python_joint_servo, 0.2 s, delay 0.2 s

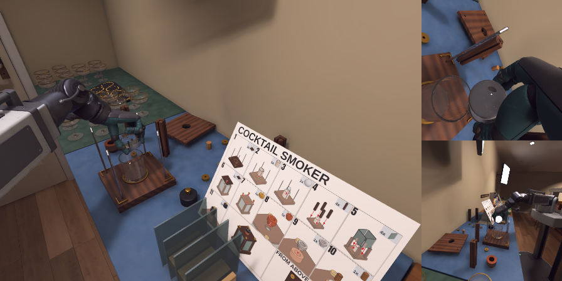R joints -28 92 12 -29 -62 19, 600 207 1033, 6 -31 -95, 98 18 0, 46, tips 16 14 122, 24 77 123, 7 73 123, -8 29 64, -17 31 56. Torso joints 706. Base. Camera 267 -362 1457, 65 52 -56, 61 -79 -2
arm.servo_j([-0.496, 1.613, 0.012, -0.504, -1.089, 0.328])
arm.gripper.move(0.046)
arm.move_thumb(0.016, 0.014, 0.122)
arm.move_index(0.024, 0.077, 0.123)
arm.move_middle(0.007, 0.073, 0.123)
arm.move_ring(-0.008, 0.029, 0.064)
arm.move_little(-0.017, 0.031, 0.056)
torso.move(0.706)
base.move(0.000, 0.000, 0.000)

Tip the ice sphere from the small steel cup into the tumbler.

arm.servo_j([-0.494, 1.574, 0.011, -0.509, -1.053, 0.347])
arm.gripper.move(0.031)
arm.move_thumb(0.018, 0.038, 0.116)
arm.move_index(0.023, 0.063, 0.121)
arm.move_middle(0.006, 0.062, 0.119)
arm.move_ring(-0.008, 0.029, 0.063)
arm.move_little(-0.016, 0.031, 0.057)
